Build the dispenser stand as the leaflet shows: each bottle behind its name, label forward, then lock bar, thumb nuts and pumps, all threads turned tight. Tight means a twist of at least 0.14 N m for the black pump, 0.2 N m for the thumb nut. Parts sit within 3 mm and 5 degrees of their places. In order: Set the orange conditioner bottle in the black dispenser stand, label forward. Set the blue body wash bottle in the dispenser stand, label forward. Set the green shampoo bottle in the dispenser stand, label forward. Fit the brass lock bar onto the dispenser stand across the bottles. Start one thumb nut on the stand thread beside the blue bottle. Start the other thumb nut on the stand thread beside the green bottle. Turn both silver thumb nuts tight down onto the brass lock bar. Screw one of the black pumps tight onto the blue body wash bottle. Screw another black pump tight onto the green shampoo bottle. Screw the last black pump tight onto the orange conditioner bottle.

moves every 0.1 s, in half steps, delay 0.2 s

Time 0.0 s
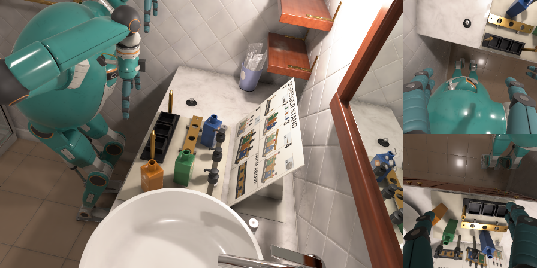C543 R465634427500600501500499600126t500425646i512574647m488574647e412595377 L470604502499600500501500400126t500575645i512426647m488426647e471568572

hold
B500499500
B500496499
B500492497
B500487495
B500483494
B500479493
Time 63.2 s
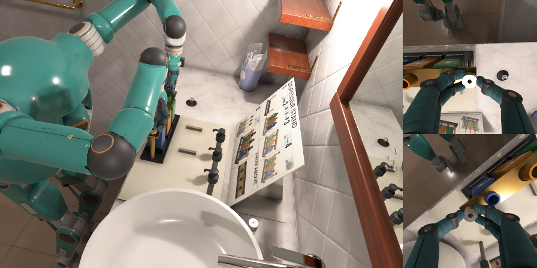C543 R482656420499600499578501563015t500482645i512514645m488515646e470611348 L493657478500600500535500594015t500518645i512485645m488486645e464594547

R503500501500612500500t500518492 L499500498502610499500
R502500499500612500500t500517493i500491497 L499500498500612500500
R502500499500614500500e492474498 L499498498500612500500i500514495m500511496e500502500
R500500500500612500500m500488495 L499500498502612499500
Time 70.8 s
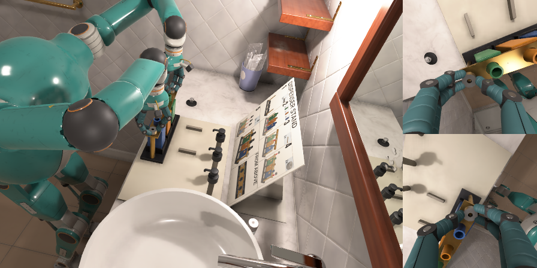C543 R483656420501600500403501476015t500482644i512515646m488515646e464591347 L493657478500600501436500424015t500518645i512485645m488485646e467598548

R497498502500610500500 L502500499500608500500
R498498504501610502500 L502500499502608499500e503502498
R498500504502610499500i500487495m500487495 L502500499501608497500t500482492i500511496m500512495
R498500504502604499500t500515494i500490496m500490496 L502500499499602498500t500486494i500508497m500509496
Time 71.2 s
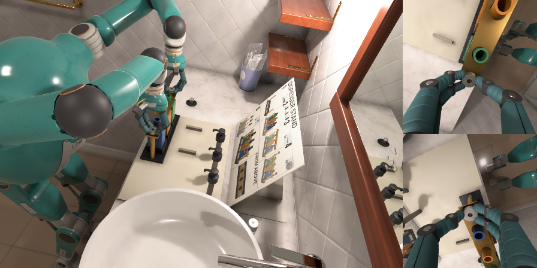C543 R482656420500600499417501555015t500482644i512514646m488515645e461585349 L493657478500600501400500494015t500518645i512485645m488485646e467599548

R498498504500570500500t500505498i500497499m500496499e488476511 L502500499500570500500t500495498i500503499m500503499
Rt500499500i500501500m500501500 L502500499500526500500t500501500i500499500m500499500
R499492503500476500500t500498500i500502500m500502500 L501494497500476500500t500502500i500498500m500498500
R499488503500436500500t500498500i500504500m500503500 L501488497498436501500t500503500i500497500m500497500e496486498
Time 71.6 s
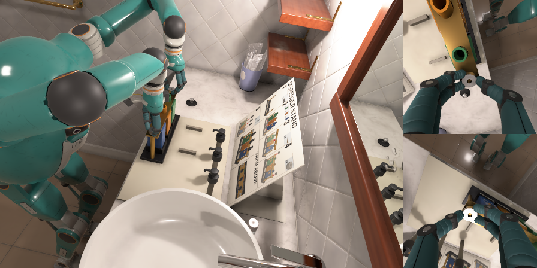C543 R482656420500600499464501593017t500481645i512514646m488515646e458580351 L493657478500600500415500552017t500519645i512485645m488485646e467600548

R500490500500408500500i500503500m500503500 L500490500498410501500
R500496500500392500500 L500496500498394501500i500498500m500498500
R500502500501386502500i500503500m500502500 L500500500498388501500m500497500
R502502499500386500500i500503500m500503500 L500500500500388500500i500498500
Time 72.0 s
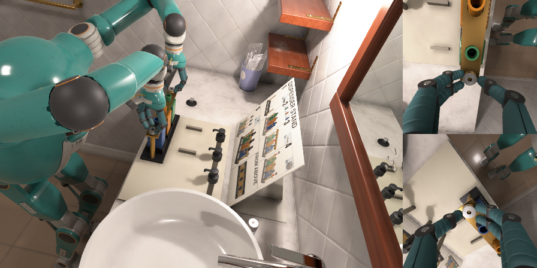C543 R482654420501600500423501563023t500478645i512518646m488518646e459582350 L493655478500600500400500504023t500522645i512482646m488482646e466598548

R502500499500386500500t500499500 L500500500500390500500e498490497
R500500500500384500500i500502501m500502501 L500500500498388501500i500498501m500498501
R500500500500386500500e511524498 L500500500498388501500i500498501
R500502500500384500500 L500500500499388503500t500501501
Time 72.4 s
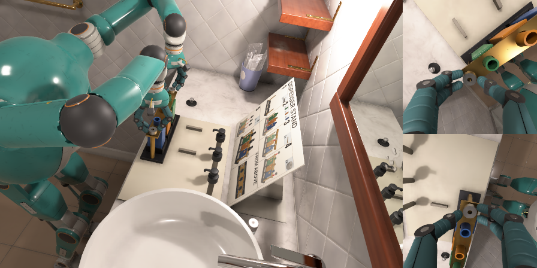C543 R482654420500600500402500482026t500478645i512521646m488521646e463589348 L493655478500600500430500428025t500522645i512480646m488480646e466598548

R500500500500386500500 L500500500500388500500e497492499
R500500500500386500500 L500500500500388500500t500501500
R500500500500386500500 L500500500498388501500
R500502500500386500500e509520499 L500500500498388501500
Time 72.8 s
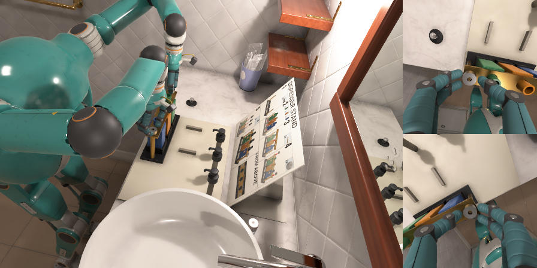C543 R482654420500600501450501414027t500477645i512522647m488522647e465595347 L493655478500600500508500400027t500523646i512479647m488478647e466596547

R500500500500384500500 L500500500498388501500e496492498
R500500500500384500500 L500500500498388501500
R500500500500386500500 L500500500500390500500
R500500500500386500500 L500500500501388502500e499492498
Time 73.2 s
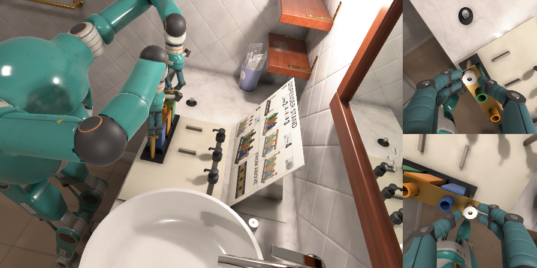C543 R482654420500600500533500406027t500477645i512522647m488522647e467600347 L493655478500600500580500440028t500523645i512479647m488478647e465595548

R500500500500386500500 L500500500498388501500
R500500500500386500500 L500500500498388501500
R500502500500386500500 L500500500498390501500e496492498
R500502500500386500500e505516504 L500500500498388501500
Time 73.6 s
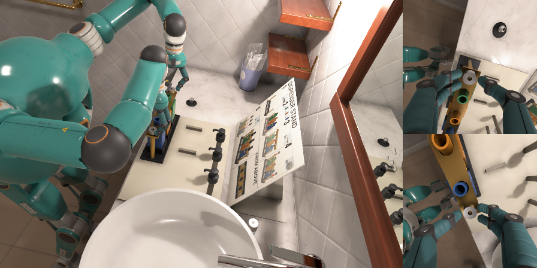C543 R482654420500600500593500464027t500477645i512522647m488522647e469605347 L493655478500600500598500519028t500523645i512479647m488478647e465594547

R500502500500386500500 L500502500500388500500
R500504500500386500500 L500504500501390502500
R500508500500384500500 L500506500498390501500
R500506500500392500500t500503501i500495500m500495500 L500506500498396501500t500496500i500504500m500504500
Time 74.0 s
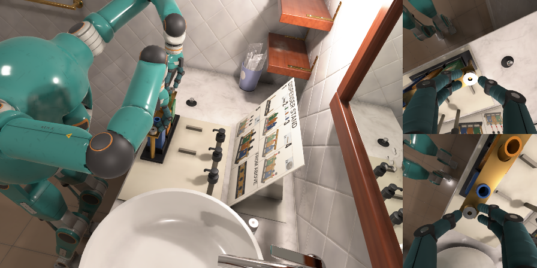C543 R482654420500600500588500547027t500477645i512522647m488522647e470610348 L493655478500600500551500586028t500523645i512479647m488478647e464592547

R498504501500432500500t500504501 L500504500498434501500i500505500m500505500
R498502501t500504500i500495500m500495500 L500502500500476500500t500496500i500505500m500505500
Rt500500499i500495500m500495500 Lt500501500i500505500m500505500
R500500500500500500500i500495500m500495500 Li500505500m500505500
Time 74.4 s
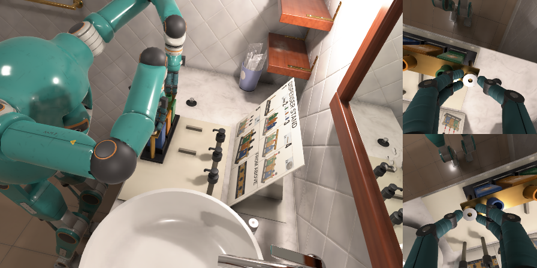C543 R482655420500600500544500590021t500479646i512518647m488518647e471615348 L493656478500600500494500600022t500521645i512482646m488482647e464593547

Rt500501500i500499500m500499500 Li500505500m500501500
Rt500514495i500492496m500491496 Lt500493498i500504498m500505498
Rt500526489i500483492m500483492 Lt500481493i500512494m500514494
Rt500533483i500476488m500476488 Lt500471487i500520490m500522490
Rt500531483 Lt500478490i500516493m500517493
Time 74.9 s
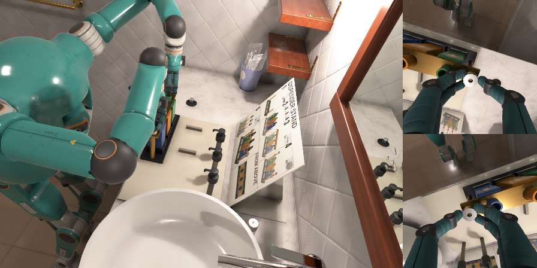C543 R482655420500600500544500590018t500480645i512515647m488515647e471615348 L493656478500600500493500600019t500522645i512486647m488485647e464593547

Rm500476488 Lt500478490i500517493m500517493
Rt500530484
Lt500477489i500518492m500518492
hold
Lt500476489i500519492m500519492
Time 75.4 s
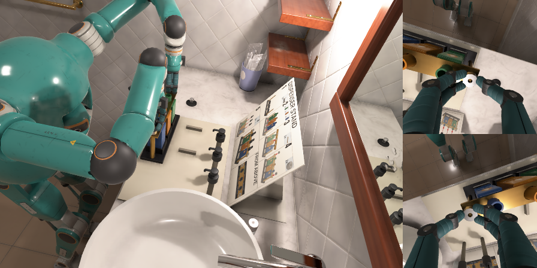C543 R482656420500600500544500590014t500482645i512513646m488514646e471615348 L493657478500600500493500600015t500519645i512487646m488486646e464593547

R501498502500508500500 L500498500500508500500t500475488i500519491m500519491
R501498502500542500500e498486501 L500500500500548500500i500520491m500520491e497496499
R501500502500580500500 L500500500500592500500t500474487
R501500502500600500500 L500500500502610499500m500521491
R501500502500602500500 L500500500502614499500t500473486i500521490m500521490
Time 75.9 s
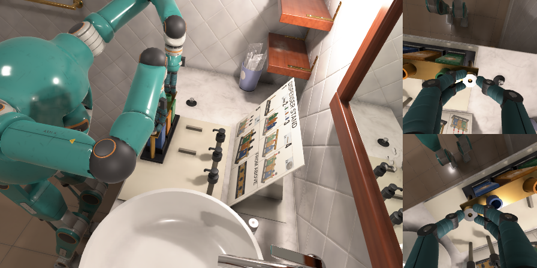C543 R482656420500600500562500579014t500482645i512513646m488514646e471614348 L493657478500600500518500598015t500519645i512487646m488486646e464592547

R500500500500602500500e493478497 L500500500500614500500e502502499
R500498500500604500500 L500500500500616500500t500472486i500522490m500522490
R500500500500602500500 L500500500502616499500t500471485i500523489m500523489
R500500500500602500500 L500500500502616499500t500471484
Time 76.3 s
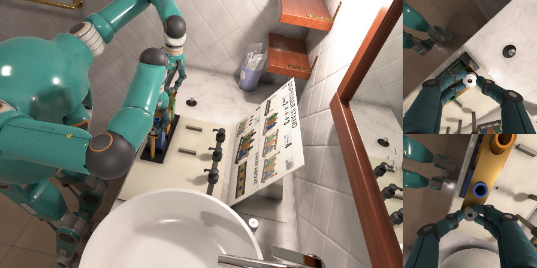C543 R482656420500600500599500513014t500482645i512513646m488514646e470610347 L493657478500600499586501552015t500519645i512487646m488487646e464594547

R500498500500602500500 L500500500502614499500e502502499
R500500500500602500500e493478497 L500500500501616497500
R499500498500602500500 L500500500501616497500
R499498498500602500500 L500500500500616500500
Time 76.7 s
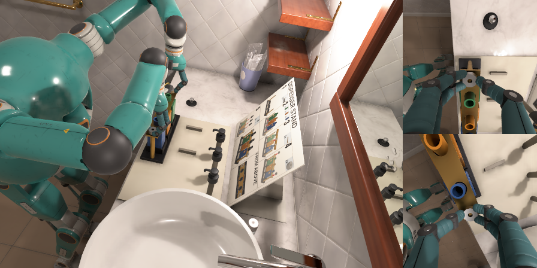C543 R482656420500600500581500441014t500482645i512513646m488514646e469606347 L493657478499600500595501468014t500518644i512487646m488487646e465595547

R499500498500602500500 L500500500500616500500
R497500499500602500500e492476498 L500500500501614497500e500502500
R497498499500602500500 L500500500501614497500
R497498499500602500500 L499500498502616499500
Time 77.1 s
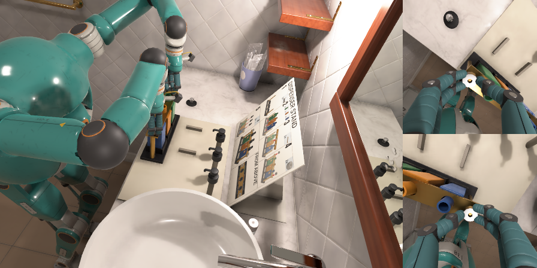C543 R482656420500600500517500402014t500482645i512513646m488514646e468602347 L493657478499600500537500407014t500518644i512487646m488487646e466596548

R498498501500602500500 L500500500500616500500
R498498501500602500500e491474501 L500500500500616500500e499504503
R497498502502602499500 L500498500499614498500
R497498502502602499500 L499500498499614498500
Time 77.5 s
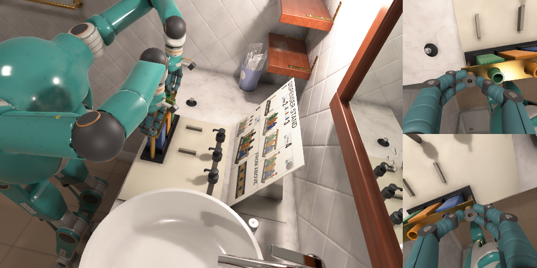C543 R483656420500600500444500417014t500482645i512513646m488514646e466598347 L493657478500600501453500412014t500518644i512487646m488487646e466598548

R497498502500602500500 L499500498500614500500e502502499
R497500502500600500500 L499498498502612499500
R497498502500580500500e492478506 L499498498500588500500
R498498504502558499500 L499500498500562500500
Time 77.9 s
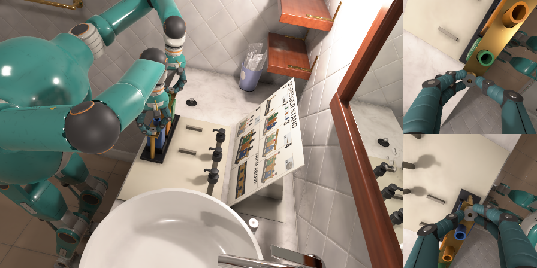C543 R482656420500600500402500479014t500482645i512513646m488514646e464593347 L493657478500600500403500477014t500518644i512487646m488486646e466598548

R498498504502550499500 L499500498500552500500
R498498504502548499500 L499498498500550500500
R499498503500548500500 L499500498500550500500
R499498503500546500500 L499500498500546500500
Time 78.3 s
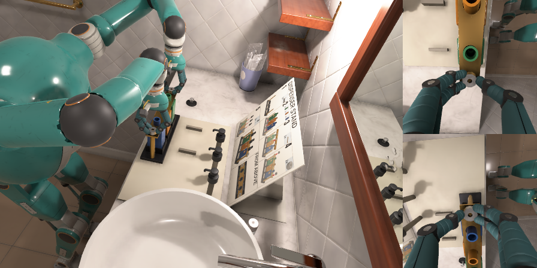C543 R482656420501600500403501524014t500482645i512513646m488514646e463589348 L493657478501600500403500524014t500518644i512487646m488487646e466599548

R498498504500536500500e495486506 L499498498500536500500
R500500500500498500500 L500500500500498500500
hold
hold
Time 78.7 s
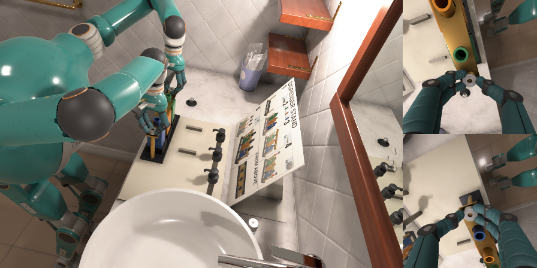C543 R482656420500600499413501549014t500482645i512513646m488515646e462587349 L493657478501600500413501549015t500518644i512486646m488487646e467600548

hold
hold
Rt500527486i500480490m500477489 L500500500500520500500
Rt500513495i500491496m500489496 L500500500500536500500
Rt500499500i500501500m500501500 L500500500500542500500
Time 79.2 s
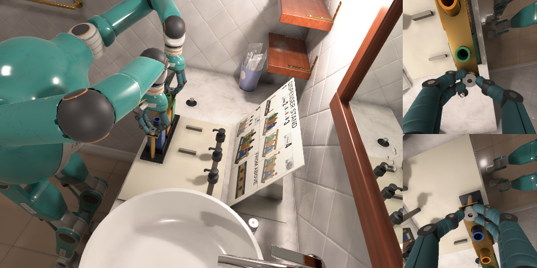C543 R482656420500600499410501543014t500482645i512513646m488515646e462587349 L493657478501600500411501545014t500518644i512486646m488487646e467600548

R500500500500500500500t500498500i500502500m500502500 L500500500500496500500
Rt500498500i500502500m500503500 L500500500500478500500
Rt500497500i500503500m500503500
hold
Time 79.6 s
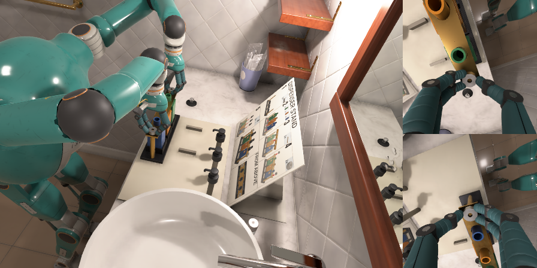C543 R482656420500600499410501543019t500480645i512515646m488517646e462587349 L493657479501600500415501553014t500518644i512486646m488487646e467601549

Ri500502500
R500498500i500504500m500503500 Lt500477489i500520491m500519492
R500484500500494500500t500494500i500511500m500509500 L500500500500498500500t500491496i500508497m500508497
R503470498500486500500t500493500m500509500 L500498500500496500500t500501500i500499500m500499500
R512468492500472500500 L500498500500494500500t500502500i500498500m500498500
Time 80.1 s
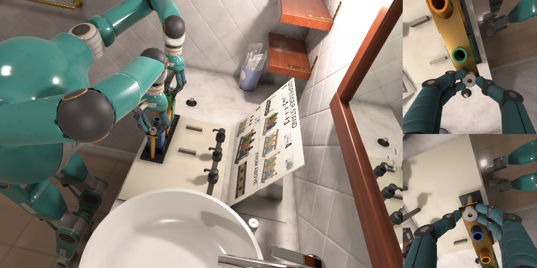C543 R482655420500600499410500543026t500477645i512519646m488520647e462587349 L493657478501600500415501552015t500518644i512486646m488486646e467601549

R523474484500456500500 L500496500500492500500t500499500i500499500m500500499
R540484473500436500500 L500484500500484500500t500501500i500499500m500499500
R553494464500420500500 L500470500501470502500t500505500i500493500m500493500
R560500457500410500500 L500464500499444503500t500512500i500486500m500486500
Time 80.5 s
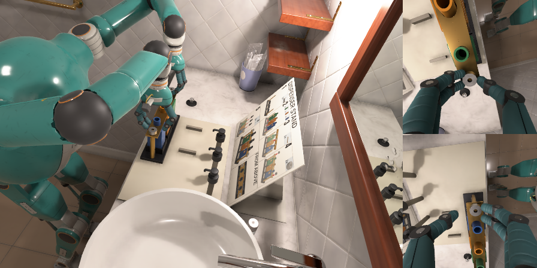C543 R486649417501600500402501517041t500470645i512528646m488528647e461587347 L493656479501600500412501547020t500521645i512484647m488484646e467601549

R562504456500406500500 L501464502498420501500t500509501i500488500m500488500e493482497
R563504457500404500500 L500466507500406500500t500504501i500493500e490480500
R563504457500406500500 L501466512500404500500e489486502
R563506457500406500500 L500468514498402501500e487492506
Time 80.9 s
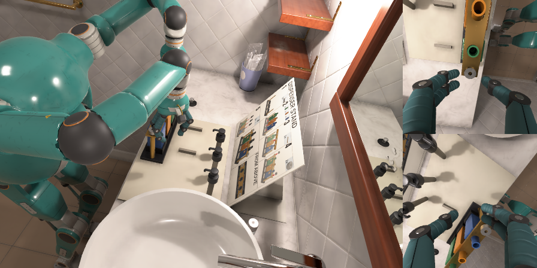C543 R499649408500600500412500452041t500470645i512528646m488529647e463594342 L493649479501600500400501501041t500530645i512472647m488472646e466598548

R561506458499406498500 L501472516498404501500e486492507
R561506458499404498500 L502474521499404503500e486492507
R561504458500404500500 L504474524498404501500e484494508
R563506457500406500500 L504478524498408501500e483498511
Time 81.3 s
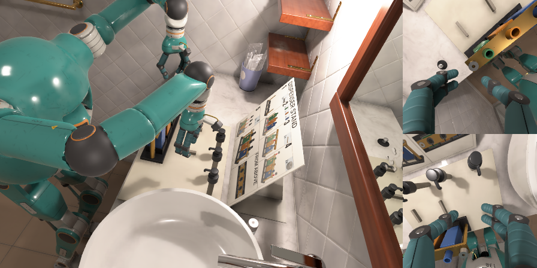C543 R513650399500600500465500407041t500470645i512528646m488529647e465601341 L493642482500600500425500434041t500530646i512471647m488471646e463595549

R558506458500410500500 L501482523498416501500e485500510
R550506466500422500500 L501486516500436500500e488498508
R540504473499438498500 L502492513500456500500e491496504
R525508483499458498500 L500502507500470500500
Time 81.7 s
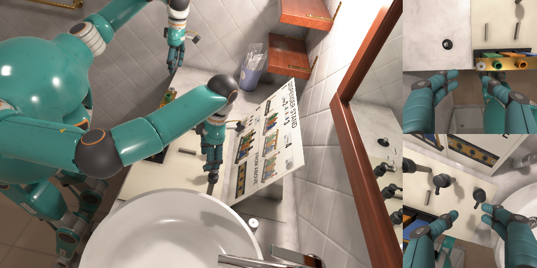C543 R526651389499600501531501405041t500470645i512528646m488529647e467605344 L494637487500600499481499402041t500530646i512471647m488471646e460595551

R512514492499476498500 L499508503500480500500
R503512498500488500500 L500508500500490500500
R500504500 L500504500500496500500
L500500500
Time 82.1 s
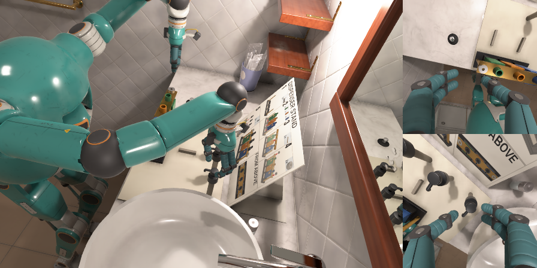C543 R531653386500600500556500417041t500470645i512528646m488529647e469607346 L494638488500600500501500400041t500530646i512471647m488471646e458594552

hold
R500500500
R503512501
R505528504501500497500
R505536504
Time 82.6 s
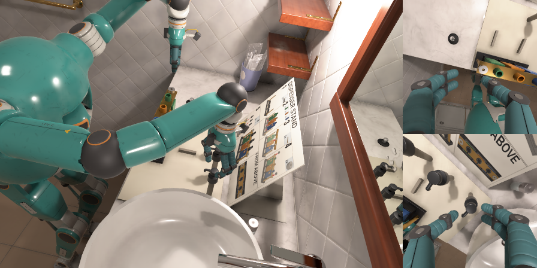C543 R531654386500600500557500418041t500470645i512528646m488529647e469608346 L494638488500600500502500400041t500530646i512471647m488471646e458595552

R503536501t500503500i500498500m500497500
R500534500t500511500i500489500m500488500
R500528500t500511500
R500516500t500511500i500489500m500489500
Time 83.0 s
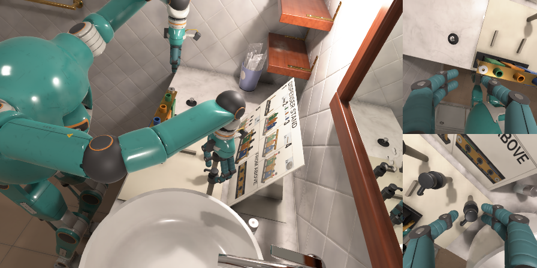C543 R531660387501600500557500418040t500471645i512528646m488528647e469611345 L494638488500600500502500400041t500530646i512471647m488471646e458595552

Rt500506498i500497499m500495498
Rt500517492i500489495m500486494
Rt500528485i500481491m500477489
Rt500529484i500480491m500476489
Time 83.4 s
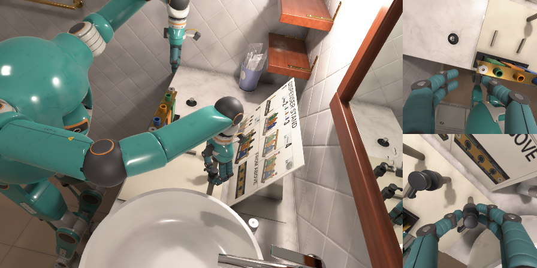C543 R531664387501600500557500418024t500479646i512519647m488521647e469613344 L494638488500600500502500400041t500530646i512471647m488471646e458595552

Rt500530484i500479491m500474489
Rt500529485
Rt500526488i500481493m500476491
Rt500529485i500479491m500474489
R500498500
R500476500
R500446500t500524488i500482493m500477491
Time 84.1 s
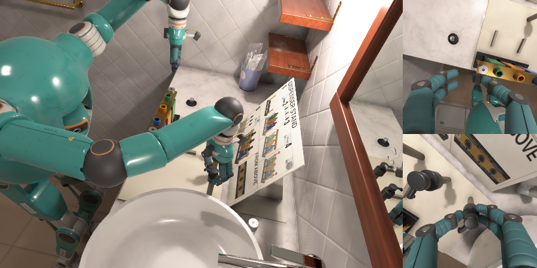C543 R531664387501600500557500418021t500481644i512518645m488520646e469613344 L494638488500600500502500400041t500530646i512471647m488471646e458595552

R500418500t500520491i500486495m500481493
R500406500t500520492
R499416503
R498440504
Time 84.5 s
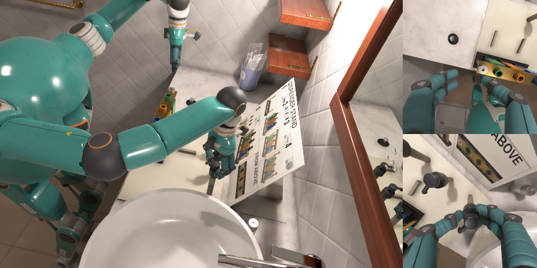C543 R531654387501600500557500418022t500480644i512518645m488520646e469608346 L494638488500600500502500400041t500530646i512471647m488471646e458595552

R482460517
R462472536
R443476556
R428480568e492478496
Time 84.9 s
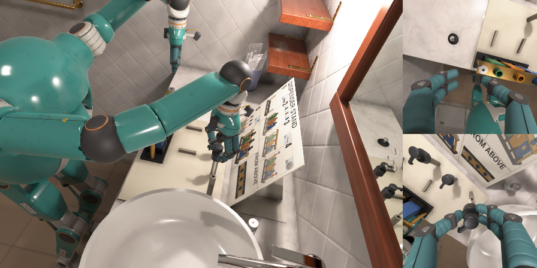C543 R530640388501600500557500418022t500480645i512518645m488520646e468601349 L494638488500600500502500400041t500530646i512471647m488471646e458595552

R421482576e489474502
R421480576t500523490i500485495m500480493
R422484577t500526488i500482493m500477491
R422478577t500525488
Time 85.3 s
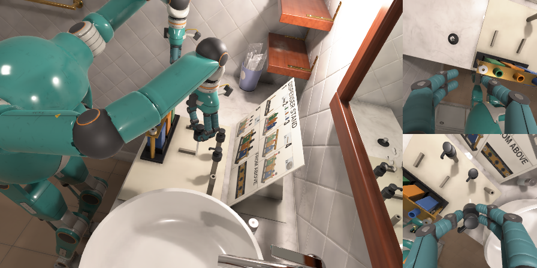C543 R515635403501600500557499418022t500480645i512518645m488520646e466596349 L494638488500600500502500400041t500530646i512471647m488471646e458594552

R422482577t500521491i500486495m500481493
R424482573
R430484567
R442486557
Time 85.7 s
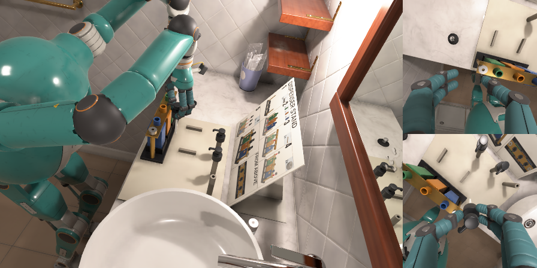C543 R498631419501600500557499418022t500480644i512519645m488520646e466592354 L494638488500600500502500400041t500530646i512471647m488471646e458595552

R459494540
R477500523
R491502508
hold
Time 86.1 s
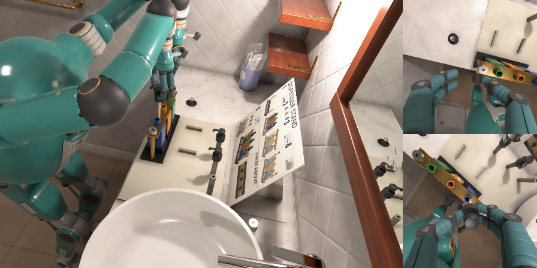C543 R485628432501600500557499418022t500480644i512519645m488520646e466588361 L494638489500600500502500400041t500530646i512471647m488471646e458595552

hold
R502520499500498500500
R502540499497496499500
R501554497497496499500e507518493
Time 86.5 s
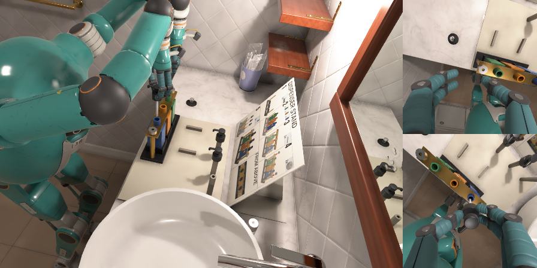C543 R484629433500600500557500418022t500480644i512519645m488520646e466588362 L494638488500600500502500400041t500530646i512471647m488471646e458595552

R502556499
R502556499
R500554500
R500542500
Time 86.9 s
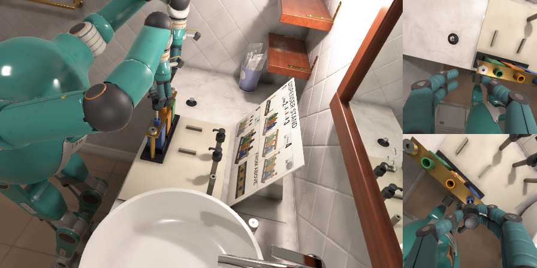C543 R484639432501600499559498419022t500480644i512519645m488520646e468592361 L494638488500600500502500400041t500530646i512471647m488471646e458595552

R500530500
R498516501
hold
hold
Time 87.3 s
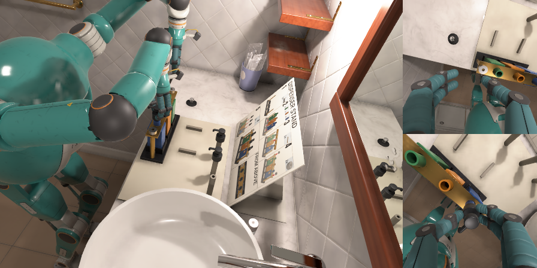C543 R484648432501600499559499419022t500480644i512519645m488520646e470597360 L494638488500600500502500400041t500530646i512471647m488471646e458595552

hold
hold
R502498499498500504500
R502500499
R502506499
